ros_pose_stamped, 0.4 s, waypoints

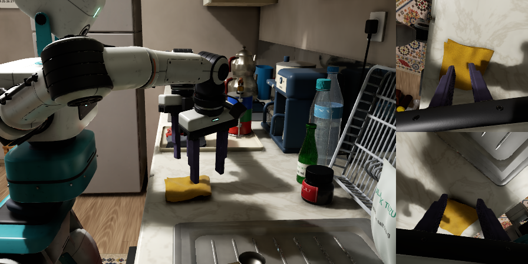R 454 -178 104, 0 21 -98, -87 -48 -11, 60. L 400 -13 92, 0 -16 -99, 91 42 -6, 29. Base. Camera 389 -973 446, 5 96 -29, 100 -5 0
right_pose: {position: {x: 0.4542, y: -0.1779, z: 0.1037}, orientation: {x: -0.860, y: 0.499, z: 0.051, w: 0.093}}
right_gripper: {position: 0.0605}
left_pose: {position: {x: 0.4003, y: -0.0135, z: 0.0921}, orientation: {x: 0.536, y: 0.840, z: -0.067, w: 0.045}}
left_gripper: {position: 0.0285}
base: {forward: 0.0000, left: 0.0000, turn_left: 0.000}

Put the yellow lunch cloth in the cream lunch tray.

right_pose: {position: {x: 0.4335, y: -0.2079, z: 0.0982}, orientation: {x: -0.728, y: 0.670, z: 0.055, w: 0.138}}
left_pose: {position: {x: 0.4502, y: -0.0365, z: 0.0726}, orientation: {x: 0.703, y: 0.703, z: -0.094, w: 0.052}}
left_gripper: {position: 0.0331}
base: {forward: 0.0001, left: -0.0001, turn_left: 0.000}
